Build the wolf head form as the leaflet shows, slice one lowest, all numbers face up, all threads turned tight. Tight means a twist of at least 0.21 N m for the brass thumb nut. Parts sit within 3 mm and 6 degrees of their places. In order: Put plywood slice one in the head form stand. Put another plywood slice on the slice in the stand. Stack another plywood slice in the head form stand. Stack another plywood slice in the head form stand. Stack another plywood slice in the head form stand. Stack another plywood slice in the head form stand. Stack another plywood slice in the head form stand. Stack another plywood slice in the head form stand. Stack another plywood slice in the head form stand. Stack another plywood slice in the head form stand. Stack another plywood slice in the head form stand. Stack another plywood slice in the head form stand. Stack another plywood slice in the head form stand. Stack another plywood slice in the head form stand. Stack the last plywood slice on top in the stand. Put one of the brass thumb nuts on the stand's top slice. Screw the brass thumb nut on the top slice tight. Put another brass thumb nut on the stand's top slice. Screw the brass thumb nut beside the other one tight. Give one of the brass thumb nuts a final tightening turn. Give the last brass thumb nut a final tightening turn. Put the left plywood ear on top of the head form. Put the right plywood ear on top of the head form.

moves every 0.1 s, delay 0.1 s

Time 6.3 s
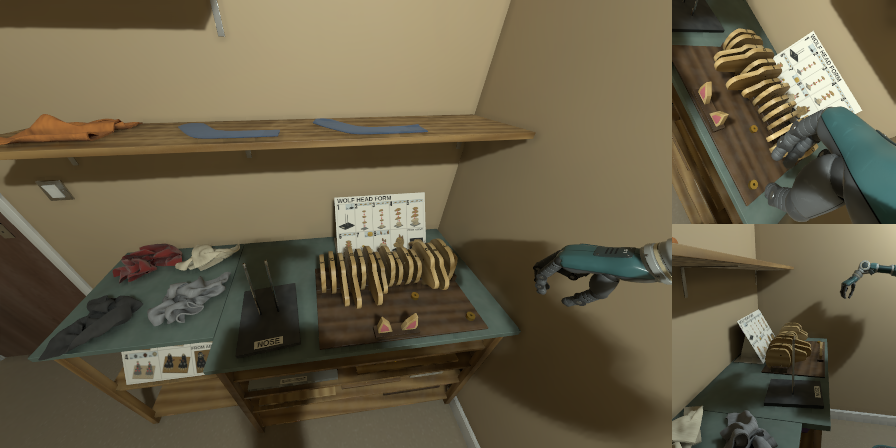C534 R606591323504599511436494576023t515528624i524565625m506565625r490540566l479539560e623552221 E499535

R458533545508472495500e499516556
R456531541509473494500e495513554
R455529536509474494500e492510549
R457526532509476495500e489509545
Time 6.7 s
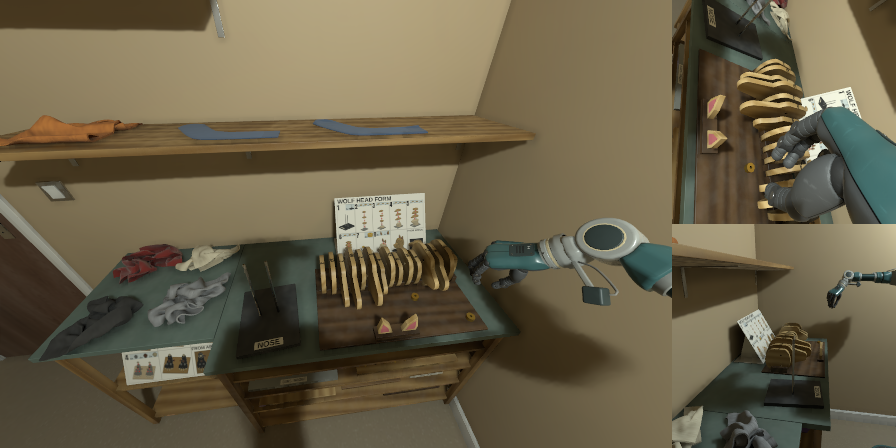C534 R589607343504597524410494543023t515528624i524565625m506565625r490540566l479539560e622560245 E499535

R460522527508479496500e487509541
R464519521508482496500e488508532
R469515515507486496500e489507526
R476511511505489497500e491503520
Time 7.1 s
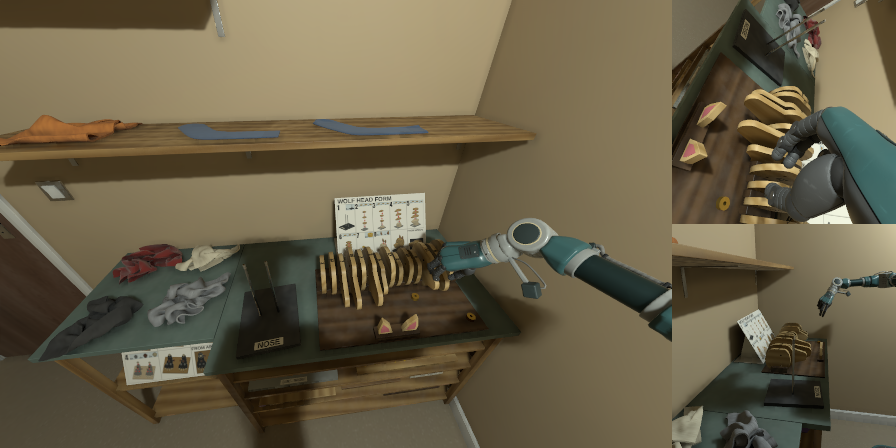C534 R572617356501593536401497511023t515528624i524565625m506565625r490540566l479539560e618563262 E499535

R484506507503493499500
R492502503502496500500
hold
hold
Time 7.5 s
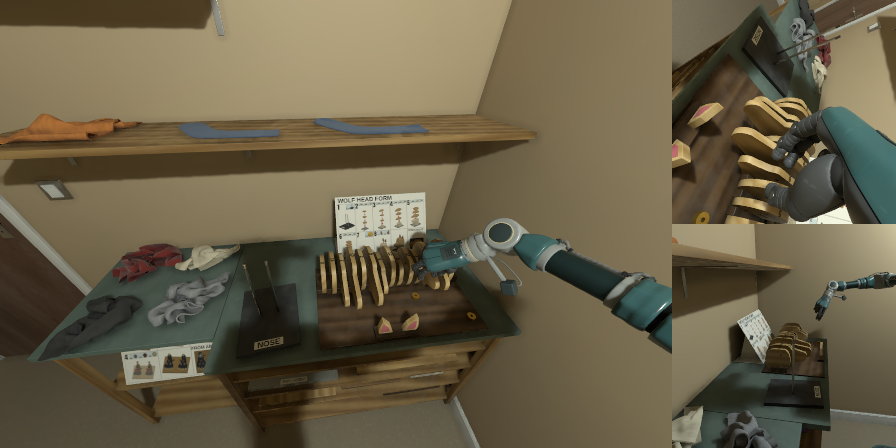C534 R565619360499591541400500499023t515528624i524565625m506565625r490540566l479539560e615564268 E499535

hold
R498500499
R498500498
hold
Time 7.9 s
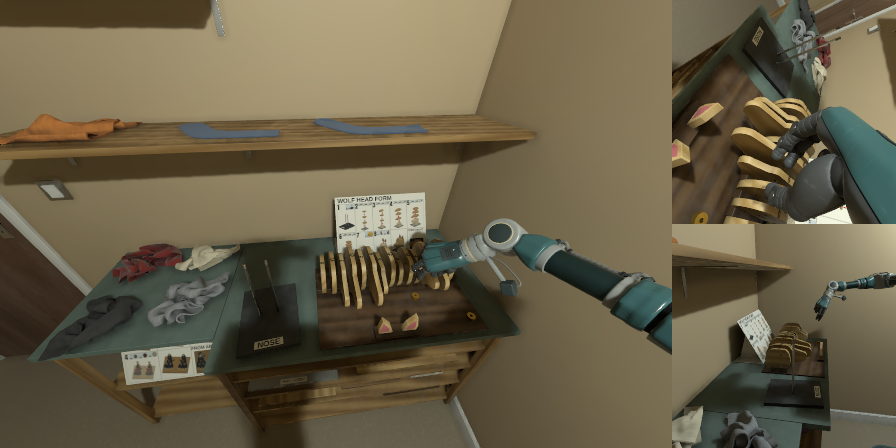C534 R565619361499591541400499499023t515528624i524565625m506565625r490540566l479539560e615564268 E499535

hold
hold
B502499501
B509495503
R499500499 B519490506
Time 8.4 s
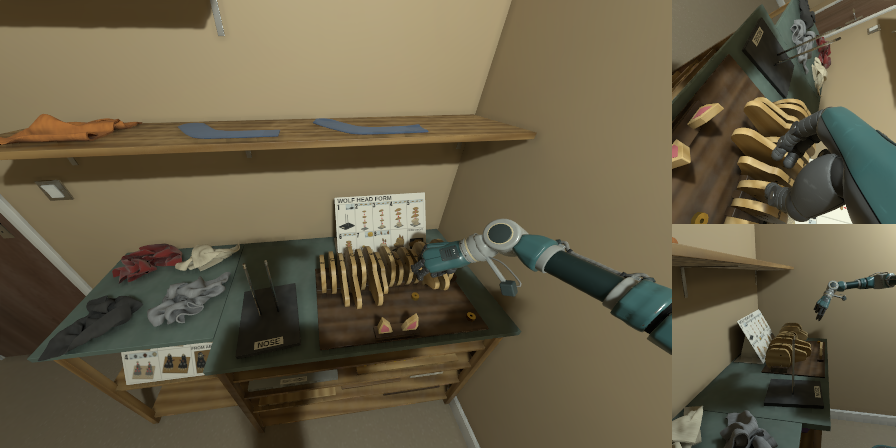C534 R565620360499591541400499499023t515528624i524565625m506565625r490540566l479539560e615564268 E499535

B530484510
B538480514
B544477516
B547476516
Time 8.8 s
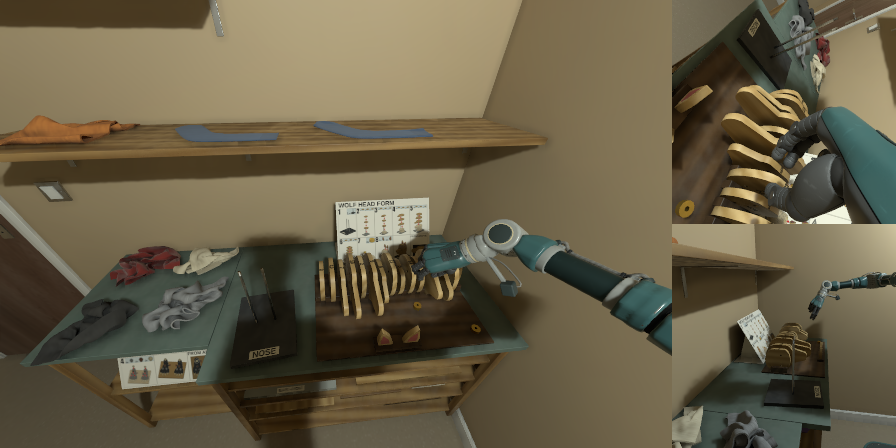C534 R565620361499591541400499499023t515528624i524565625m506565625r490540566l479539560e615564269 E499535

R497499498500500499500 B548475516
B546476516
B541479515
R499498498 B534482512
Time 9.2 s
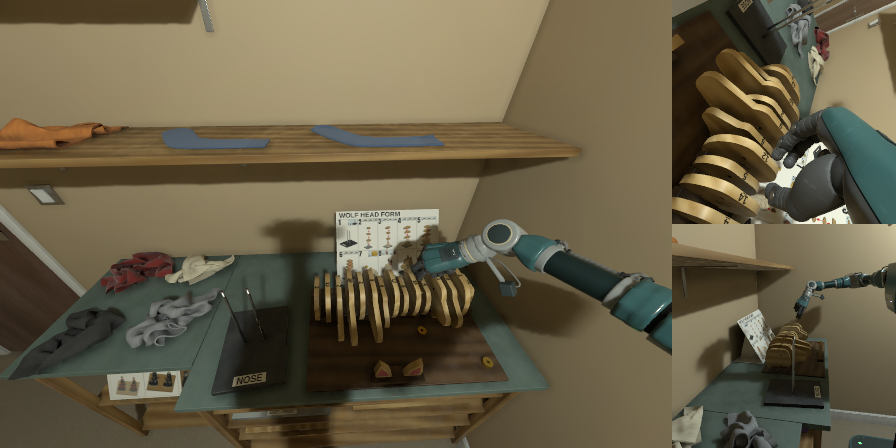C535 R564620360500591541400500499023t515528624i524565625m506565625r490540566l479539560e615564268 E499535

B525487508
B515492505
hold
hold
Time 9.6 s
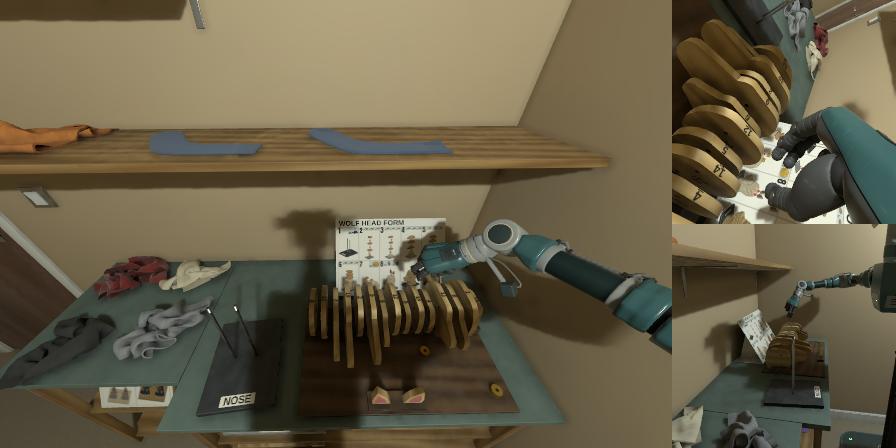C535 R564620359500591541400500499023t515528624i524565625m506565625r490540566l479539560e614564266 E499535

hold
hold
hold
hold
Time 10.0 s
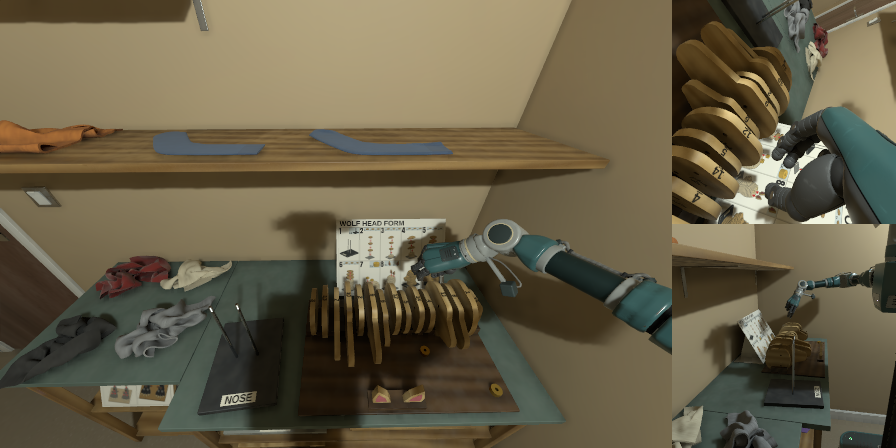C534 R565619360500591541400500499023t515528624i524565625m506565625r490540566l479539560e615564268 E499535

hold
hold
hold
hold
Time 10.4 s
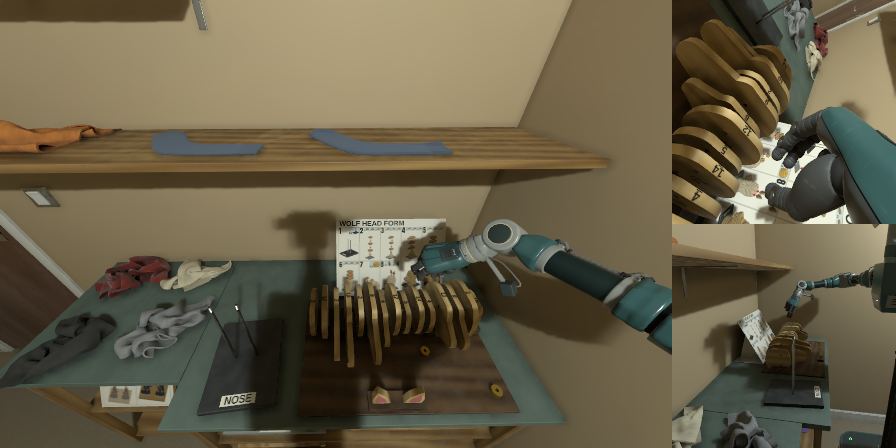C534 R565620360500591541400500499023t515528624i524565625m506565625r490540566l479539560e615564268 E499535

R508502499
R519506499
R530510499
R537511500
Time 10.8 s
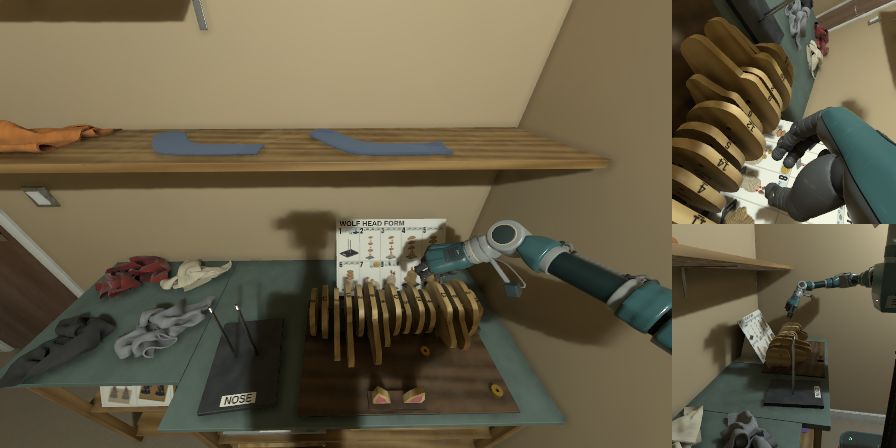C534 R569621360500591541400500499023t515528624i524565625m506565625r490540566l479539560e615564267 E499535

R542513500
R544514500
R543514500e499504502
R540512500e497504505
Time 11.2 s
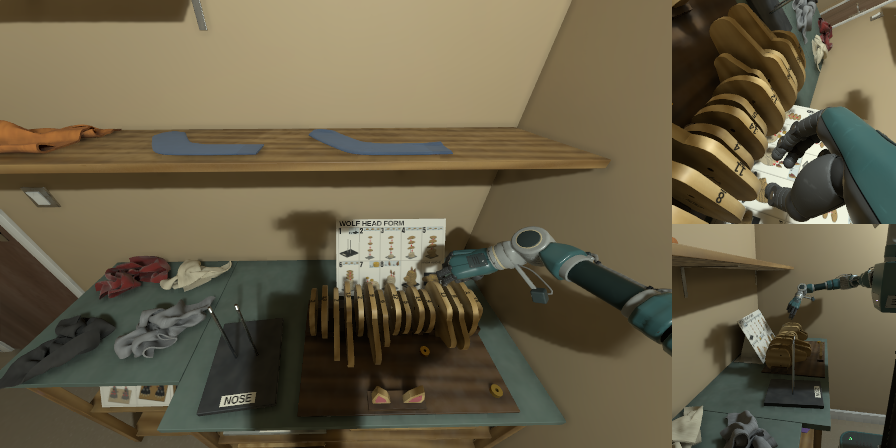C534 R586627360500591541400500499023t515528624i524565625m506565625r490540566l479539560e616567265 E499535

R532509500e496505506
R523508499e496505507
R512504499e497504505
Re499501503
